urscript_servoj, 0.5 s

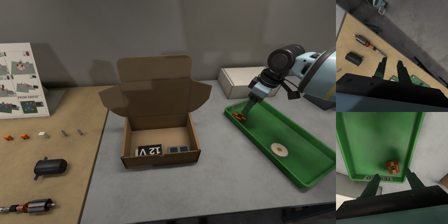R joints 109 54 -89 81 89 -81 -12, 579 -371 85, 9 7 -99, -64 77 0, 69. L joints 131 110 -91 135 96 -105 51, 252 473 170, 1 1 -100, -42 91 0, 30. Torso joints 437. Base. Head -5 46. Camera 177 -7 499, 69 -6 -72, -9 -100 0
servoj([1.9101, 0.9345, -1.5587, 1.4197, 1.5596, -1.4140, -0.2121]) # right
rq_move(95) # right
servoj([2.2882, 1.9261, -1.5917, 2.3646, 1.6799, -1.8322, 0.8831]) # left
rq_move(187) # left
set_torso([0.437])
set_base([0.000, 0.000, 0.0000])
set_head([-0.0876, 0.8040])

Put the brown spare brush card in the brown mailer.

servoj([1.8240, 0.9067, -1.6020, 1.3836, 1.5279, -1.2951, -0.2170]) # right
rq_move(123) # right
servoj([2.2882, 1.9268, -1.5914, 2.3645, 1.6800, -1.8323, 0.8822]) # left
set_base([0.000, 0.000, -0.0004])
